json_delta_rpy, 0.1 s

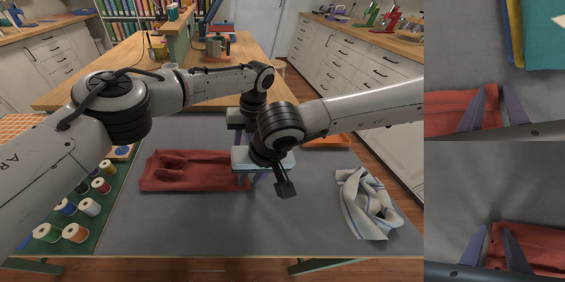R 391 -108 840, 19 0 -98, -1 100 -1, 35. L 503 -109 839, -5 0 -100, 1 -100 0, 35. Base. Head 0 46. Camera 151 0 1257, 70 0 -72, 0 -100 0

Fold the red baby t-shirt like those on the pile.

{"right": {"position": {"x": 0.5, "y": 0.0, "z": -1.2}}, "left": {"position": {"x": 0.0, "y": 0.0, "z": -0.5}}}
